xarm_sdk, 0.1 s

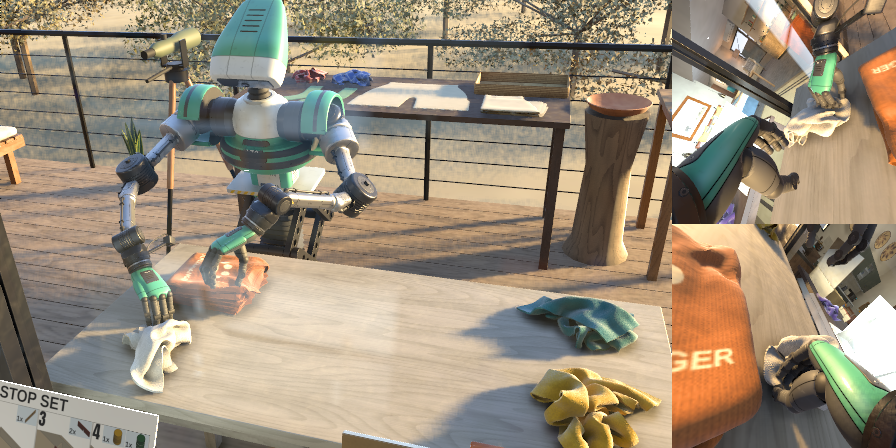R 668 -24 818, 15 6 -99, 49 86 12, 11, tips 15 32 125, 21 59 125, 4 58 126, -12 59 121, -28 61 109. L 676 172 969, 30 0 -95, -55 82 -17, 43, tips 15 -18 124, 21 -76 125, 4 -76 125, -12 -77 122, -28 -79 109. Base. Camera 1782 829 1733, -85 -29 -45, -31 95 -4
right.set_servo_cartesian([667.8, -24.4, 818.0, 172.9, 5.7, 149.9])
right.set_gripper_position(101)
right.move_thumb(15.2, 32.1, 124.6)
right.move_index(20.8, 59.0, 125.5)
right.move_middle(3.9, 58.1, 125.5)
right.move_ring(-12.4, 59.1, 121.4)
right.move_little(-27.7, 61.4, 109.5)
left.set_servo_cartesian([676.1, 171.8, 969.2, -169.8, 14.5, -143.6])
left.set_gripper_position(382)
left.move_thumb(15.1, -17.8, 124.2)
left.move_index(20.9, -75.8, 125.2)
left.move_middle(3.8, -76.1, 125.3)
left.move_ring(-12.2, -77.2, 121.7)
left.move_little(-28.0, -78.5, 109.4)
base.move(0.0, 0.0, 0.0)

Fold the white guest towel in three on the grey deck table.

right.set_servo_cartesian([669.0, -22.4, 814.6, 173.1, 5.7, 149.9])
right.set_gripper_position(0)
right.move_thumb(15.1, 36.3, 124.8)
right.move_index(20.8, 54.0, 125.5)
right.move_middle(4.0, 53.6, 125.8)
right.move_ring(-12.4, 54.1, 121.4)
right.move_little(-27.7, 55.4, 109.5)
left.set_servo_cartesian([676.6, 171.8, 968.9, -169.8, 14.4, -143.6])
left.set_gripper_position(384)
left.move_thumb(15.2, -17.5, 124.2)
left.move_index(20.9, -75.9, 125.2)
left.move_middle(3.8, -76.0, 125.3)
left.move_ring(-12.2, -76.7, 121.6)
left.move_little(-28.0, -78.4, 109.4)
base.move(-0.2, 0.1, 0.0)
